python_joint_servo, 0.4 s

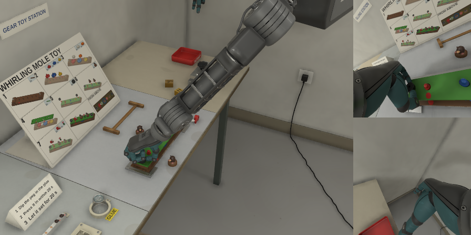R joints 82 17 -91 91 -125 88 -57, 560 25 200, -1 32 -95, 74 -64 -23, 72, tips 15 -12 123, 16 105 124, 6 44 75, -10 40 66. L joints 78 116 -132 82 -24 3 129, 152 791 23, 0 0 -100, -76 -65 -1, 10, tips 18 -29 107, 18 -64 108, 6 -43 67, -10 -41 59. Torso joints 384. Base. Camera -514 1403 862, 52 -61 -59, -75 -66 1
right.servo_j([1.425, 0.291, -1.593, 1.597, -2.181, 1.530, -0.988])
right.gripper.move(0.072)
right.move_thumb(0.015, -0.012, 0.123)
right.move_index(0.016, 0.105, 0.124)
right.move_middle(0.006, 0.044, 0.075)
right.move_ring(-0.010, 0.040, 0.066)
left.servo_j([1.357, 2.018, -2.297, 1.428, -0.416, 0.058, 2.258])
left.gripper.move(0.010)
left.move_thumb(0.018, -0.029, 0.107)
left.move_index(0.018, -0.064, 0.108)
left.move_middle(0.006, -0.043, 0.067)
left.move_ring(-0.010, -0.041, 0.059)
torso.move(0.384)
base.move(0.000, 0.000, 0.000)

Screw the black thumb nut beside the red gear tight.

right.servo_j([1.425, 0.289, -1.593, 1.594, -2.182, 1.529, -0.988])
right.move_index(0.016, 0.106, 0.124)
left.servo_j([1.856, 2.084, -2.438, 1.090, -0.570, 0.704, 1.655])
left.gripper.move(0.007)
left.move_thumb(0.017, -0.031, 0.106)
left.move_index(0.018, -0.063, 0.107)
left.move_middle(0.006, -0.044, 0.065)
left.move_ring(-0.011, -0.042, 0.058)
